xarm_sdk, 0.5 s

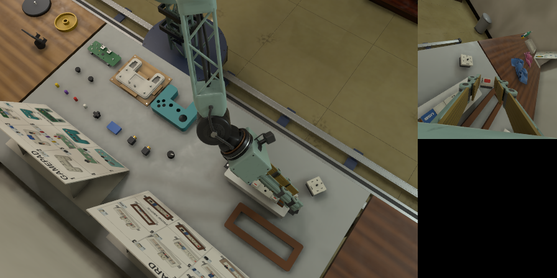R 942 -582 122, 75 8 -65, 54 -64 54, 44. Base. Camera 925 -902 1124, -26 30 -92, 80 60 -3
arm.set_servo_cartesian([941.9, -581.9, 121.7, 140.2, -31.8, 63.9])
arm.set_gripper_position(211)
base.move(0.0, 0.0, 0.0)

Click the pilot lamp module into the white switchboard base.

arm.set_servo_cartesian([916.5, -581.8, 109.9, 170.4, -48.8, 13.8])
arm.set_gripper_position(169)
base.move(-0.1, 0.0, 0.0)
